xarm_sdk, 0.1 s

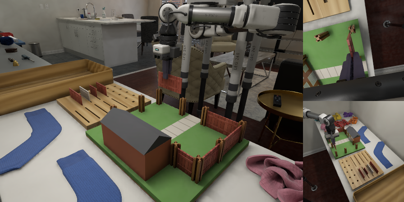R 560 40 167, 1 0 -100, -100 8 -1, 3. Base. Camera 1141 483 406, -67 -60 -43, -67 74 0
arm.set_servo_cartesian([560.2, 39.6, 166.7, -179.6, -0.1, -94.8])
arm.set_gripper_position(21)
base.move(0.0, 0.0, 0.0)

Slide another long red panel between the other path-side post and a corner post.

arm.set_servo_cartesian([555.0, 44.2, 157.7, -179.8, 0.0, -94.9])
arm.set_gripper_position(0)
